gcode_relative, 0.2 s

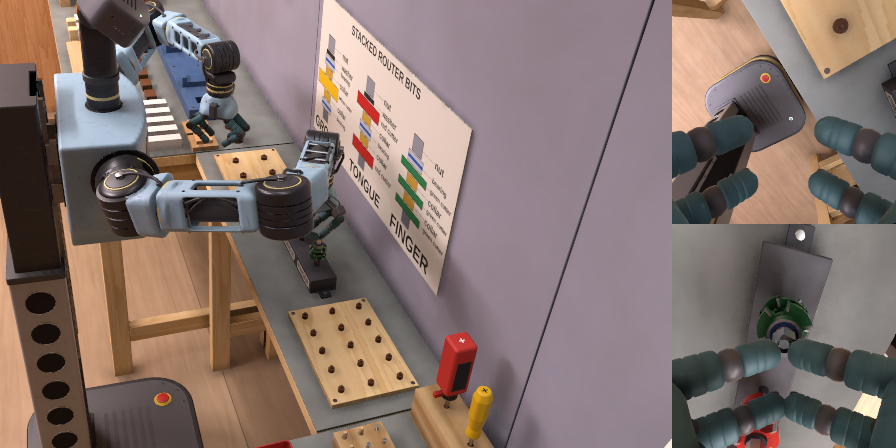R 459 -108 102, 0 0 -100, -96 -28 0, 3, tips 19 -9 110, 19 10 110, -19 7 110, -19 -6 110. L 310 202 175, -2 2 -100, 86 -51 -3, 31, tips 19 23 109, 19 -24 109, -19 -23 109, -19 23 109. Base. Camera 6 -1347 1044, 31 76 -57, 94 -32 9

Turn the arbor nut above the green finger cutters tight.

T1 G91 G1 X8.5 Y-0.4 Z0.5 A0.1 B-0.2 C-22.8 S0.0
T1 M100 (thumb) 0.0 3.5 -2.5
T1 M100 (index) 0.0 -5.3 -4.2
T1 M100 (middle) 0.0 -5.9 -4.3
T1 M100 (ring) 0.0 5.9 -4.3
T2 G91 G1 X0.0 Y0.0 Z0.0 A0.0 B0.0 C0.0 S30.9
